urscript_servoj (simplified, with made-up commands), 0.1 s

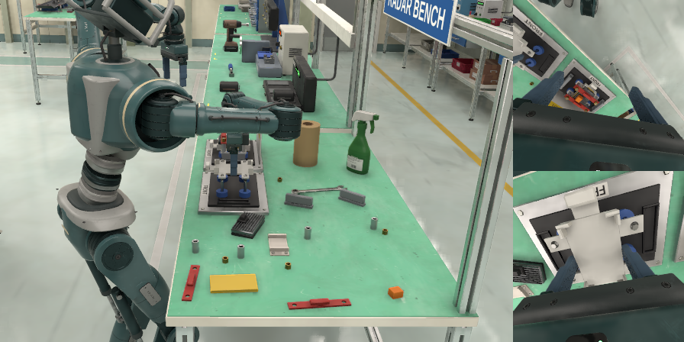R joints 86 27 -95 113 -96 85 -62, 373 -54 945, 0 0 -100, 53 85 0, 74. L joints -15 127 37 123 -51 84 -132, 328 256 1162, 0 0 -100, 0 100 0, 110. Torso joints 429. Base. Camera -500 -1425 1619, 53 75 -39, 83 -56 3
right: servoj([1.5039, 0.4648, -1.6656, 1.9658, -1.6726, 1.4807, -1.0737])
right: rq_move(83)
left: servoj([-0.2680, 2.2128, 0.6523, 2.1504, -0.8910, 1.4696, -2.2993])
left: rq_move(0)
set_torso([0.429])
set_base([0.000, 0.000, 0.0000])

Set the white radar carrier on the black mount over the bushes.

right: servoj([1.4841, 0.4623, -1.6812, 1.9591, -1.6982, 1.4642, -1.0746])
right: rq_move(106)
